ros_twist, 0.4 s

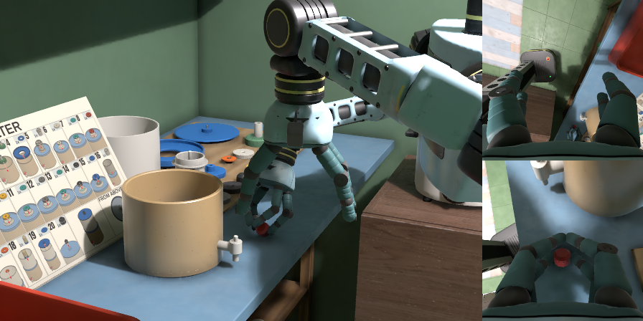R 400 -249 39, 27 46 -84, 85 -52 -1, 0, tips 18 -2 128, 19 11 128, -19 18 131, -19 -20 131. L 329 284 297, 0 0 -100, 100 -5 0, 112, tips 18 66 131, 19 -66 131, -19 -66 131, -19 66 131. Base. Camera 333 1163 640, 7 -95 -31, -100 -8 1

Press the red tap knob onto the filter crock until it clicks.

right_twist: {linear: {x: 0.024, y: -0.024, z: 0.005}, angular: {x: 0.58, y: -0.38, z: -0.09}}
right_gripper: {position: 0.006}
right_thumb: {thumb_x: 0.000, thumb_y: -0.016, thumb_z: 0.006}
right_index: {index_x: 0.000, index_y: 0.026, index_z: 0.009}
right_middle: {middle_x: 0.000, middle_y: 0.028, middle_z: 0.010}
right_ring: {ring_x: 0.000, ring_y: -0.024, ring_z: 0.010}
left_twist: {linear: {x: 0.001, y: -0.001, z: 0.000}, angular: {x: 0.00, y: 0.00, z: 0.00}}
left_gripper: {position: 0.112}
left_thumb: {thumb_x: 0.000, thumb_y: 0.000, thumb_z: 0.000}
left_index: {index_x: 0.000, index_y: 0.000, index_z: 0.000}
left_middle: {middle_x: 0.000, middle_y: 0.000, middle_z: 0.000}
left_ring: {ring_x: 0.000, ring_y: 0.000, ring_z: 0.000}
cmd_vel: {linear: {x: 0.000, y: 0.000}, angular: {z: 0.000}}
